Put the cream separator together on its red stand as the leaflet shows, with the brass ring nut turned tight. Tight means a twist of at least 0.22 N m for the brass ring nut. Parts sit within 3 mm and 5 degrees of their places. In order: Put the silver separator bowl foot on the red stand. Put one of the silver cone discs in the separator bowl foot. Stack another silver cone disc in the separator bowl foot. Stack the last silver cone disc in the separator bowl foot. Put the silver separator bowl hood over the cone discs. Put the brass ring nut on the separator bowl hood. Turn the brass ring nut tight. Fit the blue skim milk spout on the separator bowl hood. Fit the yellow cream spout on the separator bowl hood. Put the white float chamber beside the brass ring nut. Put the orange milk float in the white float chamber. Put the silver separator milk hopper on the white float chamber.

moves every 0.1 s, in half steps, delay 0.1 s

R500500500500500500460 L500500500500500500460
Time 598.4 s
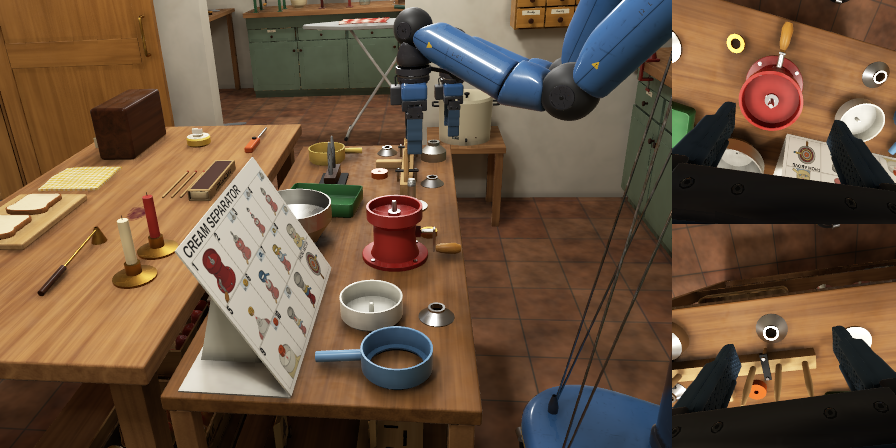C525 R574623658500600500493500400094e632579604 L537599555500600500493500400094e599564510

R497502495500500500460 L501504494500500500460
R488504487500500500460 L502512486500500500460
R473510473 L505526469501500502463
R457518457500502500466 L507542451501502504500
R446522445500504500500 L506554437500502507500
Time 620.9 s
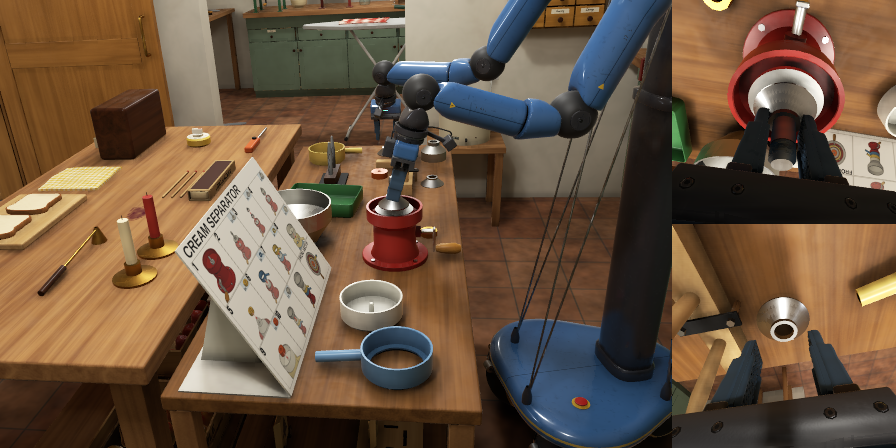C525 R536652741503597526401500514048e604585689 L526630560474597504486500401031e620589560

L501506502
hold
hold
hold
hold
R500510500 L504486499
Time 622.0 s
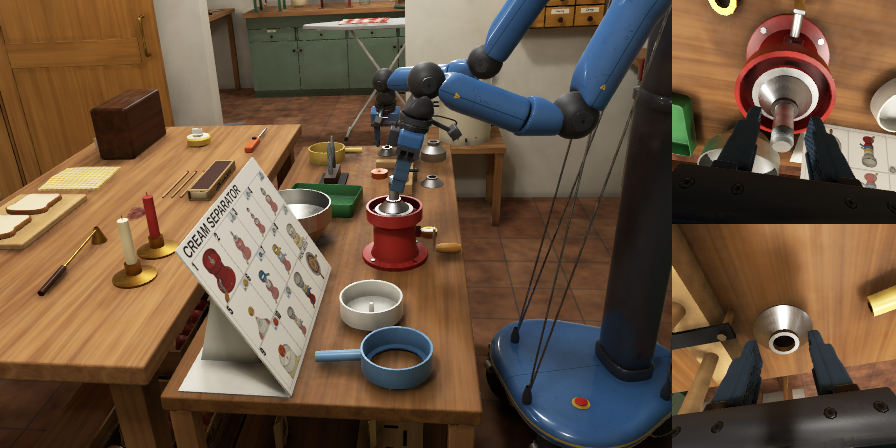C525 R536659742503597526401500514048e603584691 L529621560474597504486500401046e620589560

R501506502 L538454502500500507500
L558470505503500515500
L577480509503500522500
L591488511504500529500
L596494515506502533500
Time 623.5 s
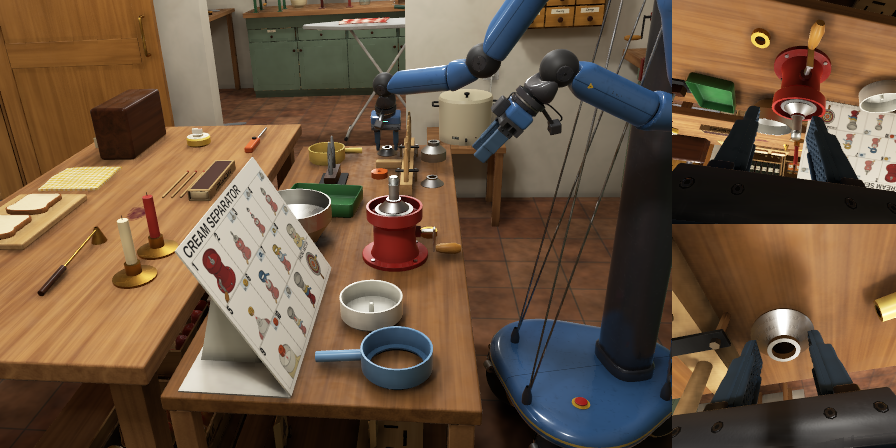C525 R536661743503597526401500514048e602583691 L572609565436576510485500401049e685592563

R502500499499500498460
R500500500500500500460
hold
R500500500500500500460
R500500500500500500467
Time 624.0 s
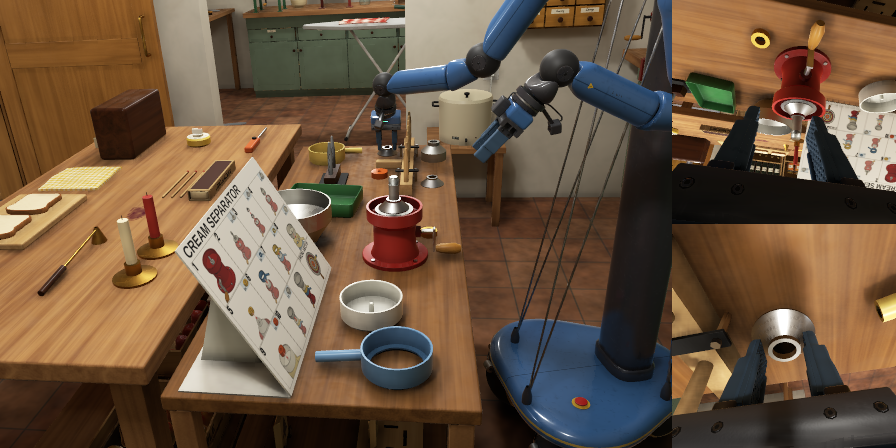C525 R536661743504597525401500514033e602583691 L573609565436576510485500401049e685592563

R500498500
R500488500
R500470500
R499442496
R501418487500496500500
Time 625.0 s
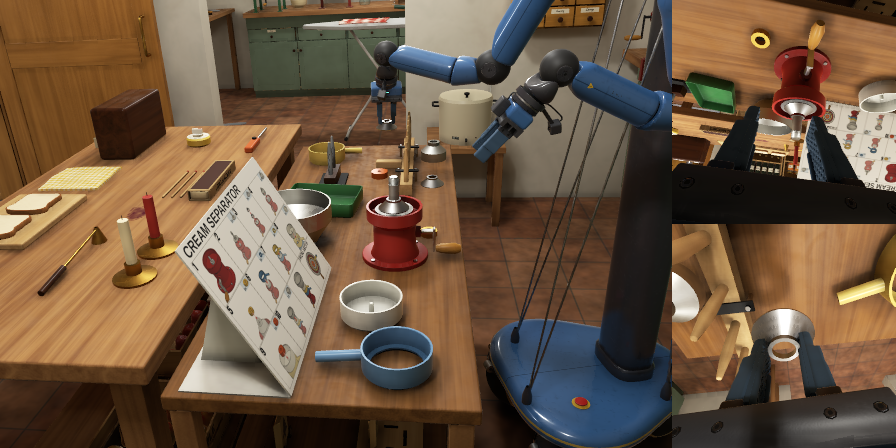C525 R535634732500597526400500501031e608587685 L573609565436576510485500401049e685592563

R494448409499464498500
R493456404499462498500
R494462401500462500500
R494468399500462500500
R493472397497462500500
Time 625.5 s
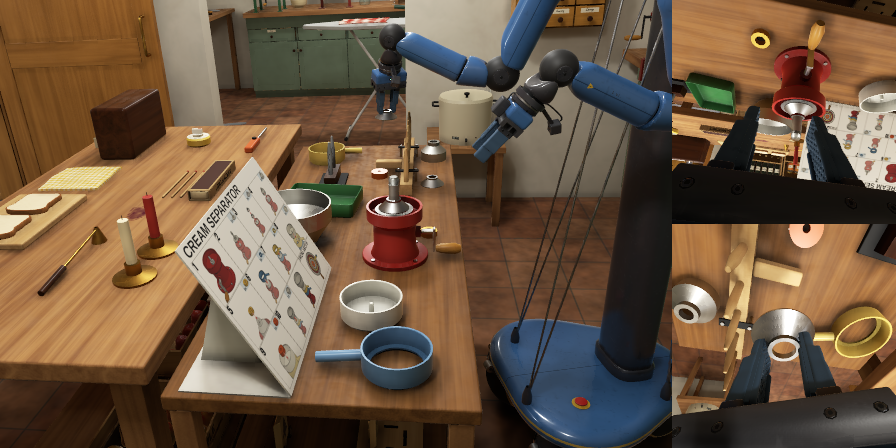C525 R533620707491596525406500466031e612591676 L573609565436576510485500401049e685592563

R493474397497462500500
R493476397500462500500
R492480395500464500500
R493482394499464498500
R493484394497462500500
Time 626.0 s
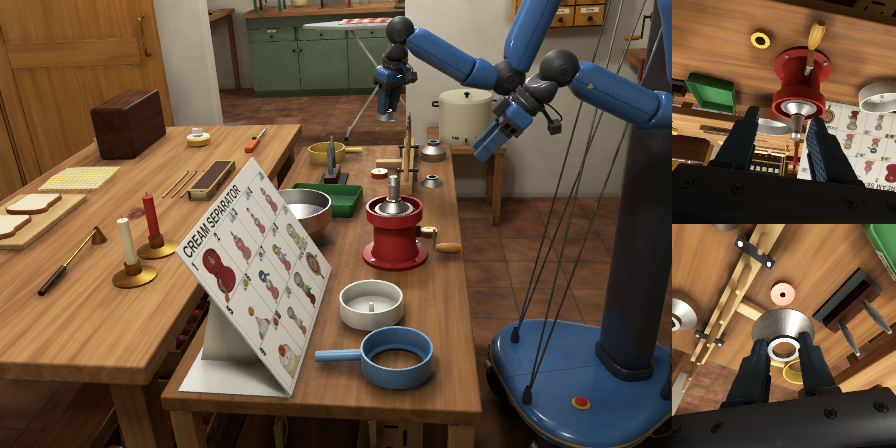C525 R531613678483597520424500435031e613591668 L573609565436576510485500401049e685592563

R495486396498462501500
R495488396500464500500
R493490394500464500500
R493490394498462501500
R495490396497462500500
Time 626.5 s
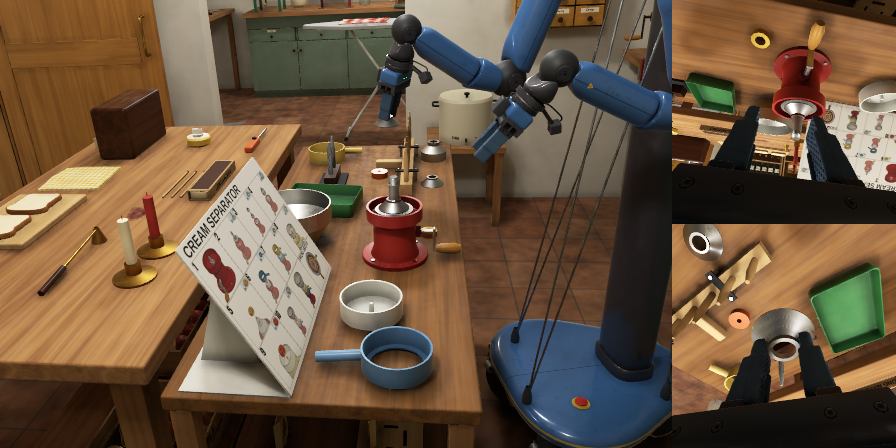C525 R530609648478597513452500412031e611590660 L573609565436576510485500401049e685592563

R495492393499464498500
R495494393500464500500
R496494395498462501500
R496494395497462500500
R496496395497464500500
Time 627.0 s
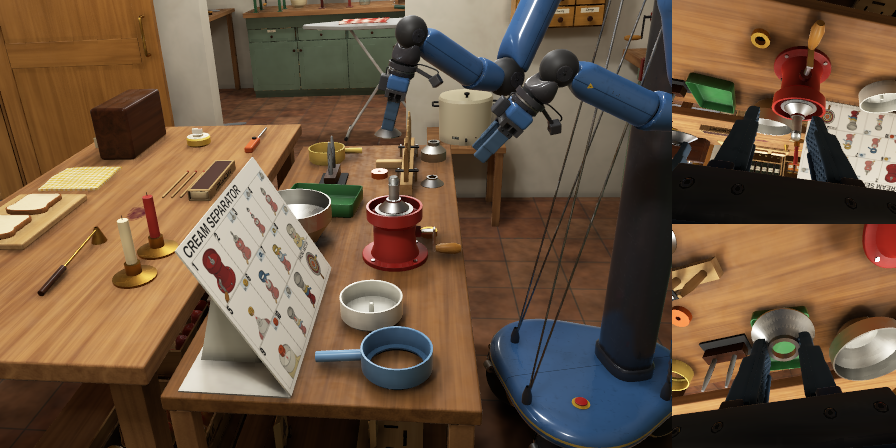C525 R528608619475597504486500401031e607586649 L573609565436576510485500401049e685592563

R495496393498464501500
R495498393498464501500
R495498393500464500500
R495498393500468500500
R496498395498474501500
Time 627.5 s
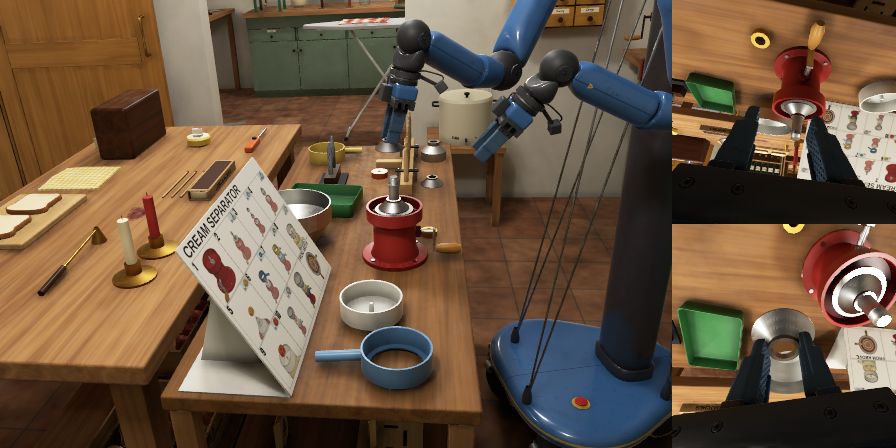C525 R527607589476597494521500402031e601579636 L573609565436576510485500401049e685592563

R497500399498480501500
R497500409498488501500
R497498434498494501500
R498498460
R498498484
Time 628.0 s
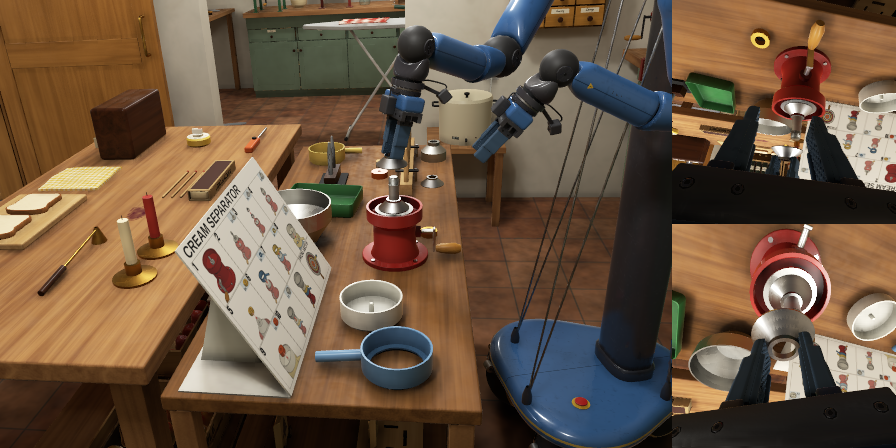C525 R526607563476597490537500407031e596568623 L573609565436576510485500401049e685592563

R500500497
hold
hold
R502510499
R503522498502500499500
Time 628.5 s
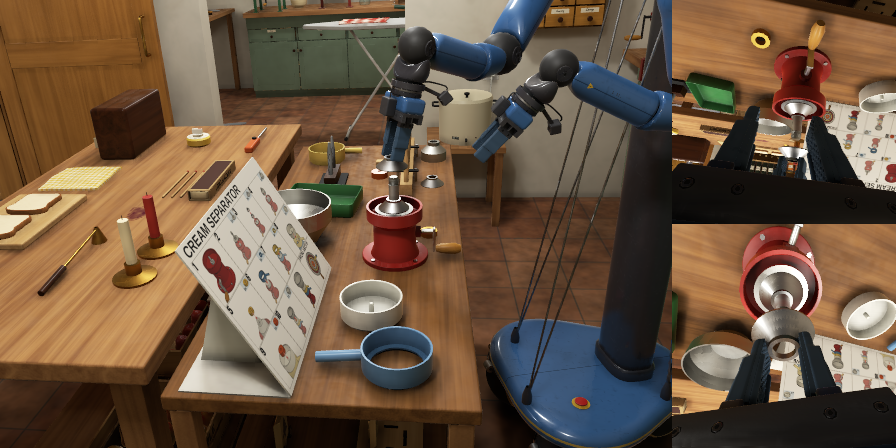C525 R526607561476597490537499407031e596567621 L573609565436576510485500401049e685592563

R503536498
R502546499
R501552502
R501550502
R501544502
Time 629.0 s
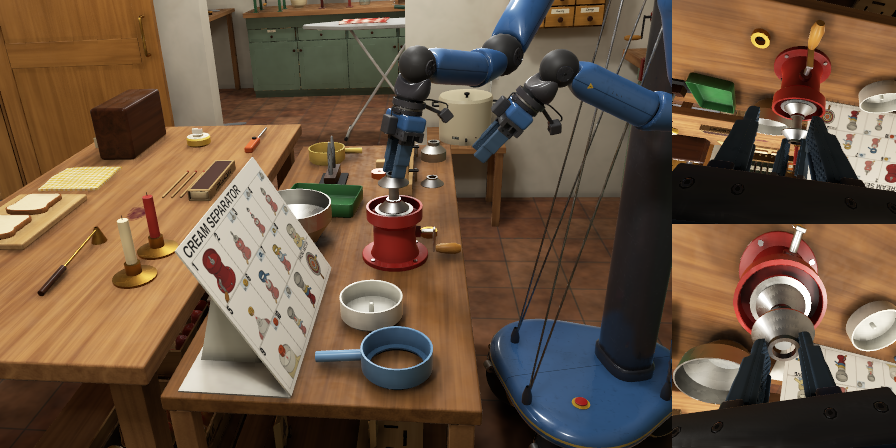C525 R527618560477597491537500407031e597568622 L573609565436576510485500401049e685592563

R500538500
R500530500
R500522500
R500516500
R500510500500500500515
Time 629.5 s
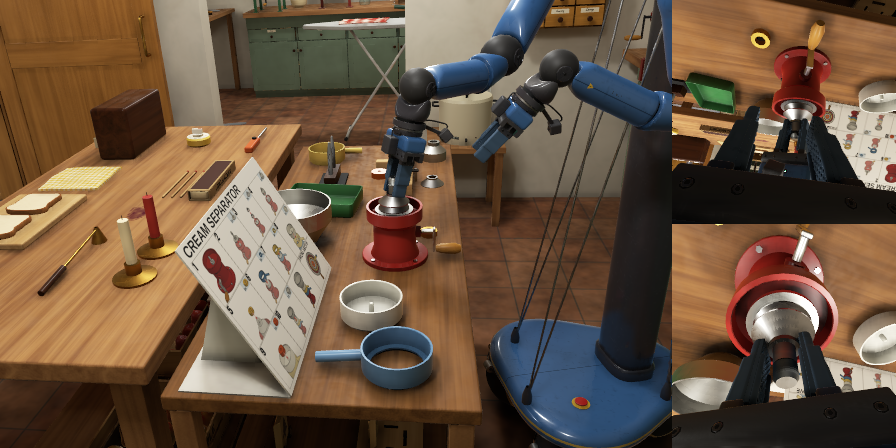C525 R527628560477597491537500407031e597568622 L573609565436576510485500401049e685592563

hold
hold
hold
hold
hold
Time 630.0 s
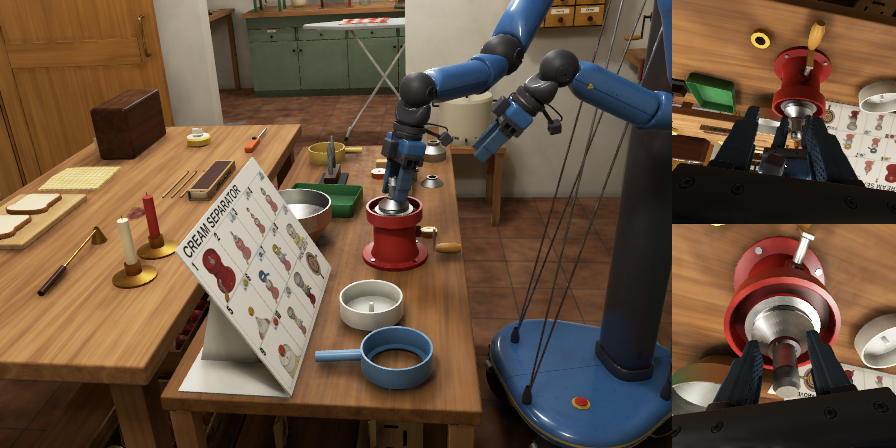C525 R527629560477597491537500407046e597568622 L573609565436576510485500401049e685592563

R504486502
R507470503
R512450503
R516438508
R518444514
